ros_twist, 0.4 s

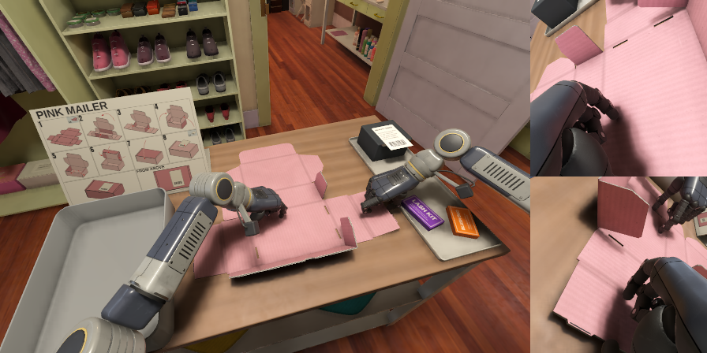R 487 -162 11, 1 9 -100, -4 100 9, 30, tips 17 15 108, 16 76 108, 6 44 75, -10 40 66, -22 39 60. L 511 139 16, 1 0 -100, -38 92 0, 48, tips 15 -3 123, 15 -89 124, 6 -44 74, -10 -40 66, -22 -39 60. Base. Camera 154 184 584, 68 -8 -73, -18 -98 -5

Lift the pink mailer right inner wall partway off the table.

right_twist: {linear: {x: 0.000, y: 0.005, z: 0.020}, angular: {x: 0.02, y: 0.00, z: 0.01}}
right_gripper: {position: 0.014}
right_thumb: {thumb_x: -0.002, thumb_y: 0.005, thumb_z: -0.004}
right_index: {index_x: 0.000, index_y: 0.000, index_z: 0.000}
right_middle: {middle_x: 0.000, middle_y: 0.000, middle_z: 0.000}
right_ring: {ring_x: 0.000, ring_y: 0.000, ring_z: 0.000}
right_little: {little_x: 0.000, little_y: 0.000, little_z: 0.000}
left_twist: {linear: {x: 0.000, y: 0.000, z: 0.000}, angular: {x: 0.00, y: 0.00, z: 0.00}}
left_gripper: {position: 0.033}
left_thumb: {thumb_x: 0.000, thumb_y: 0.000, thumb_z: 0.000}
left_index: {index_x: 0.000, index_y: 0.000, index_z: 0.000}
left_middle: {middle_x: 0.000, middle_y: 0.000, middle_z: 0.000}
left_ring: {ring_x: 0.000, ring_y: 0.000, ring_z: 0.000}
left_little: {little_x: 0.000, little_y: 0.000, little_z: 0.000}
cmd_vel: {linear: {x: 0.000, y: 0.000}, angular: {z: 0.000}}
